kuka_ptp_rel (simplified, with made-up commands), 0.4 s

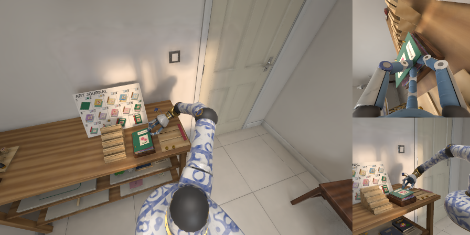R joints -120 -79 -136 64 14 73 67, 574 -152 897, 23 86 -46, -23 -41 -88, 14, tips 0 -4 141, 17 12 147, -15 15 148. Torso joints 573. Base. Camera 3 98 1601, 55 -46 -70, -65 -76 0

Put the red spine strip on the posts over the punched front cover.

PTP_REL {A1 1.27, A2 2.39, A3 -1.33, A4 0.48, A5 -2.21, A6 0.17, A7 0.30}
GRIP(14.0)
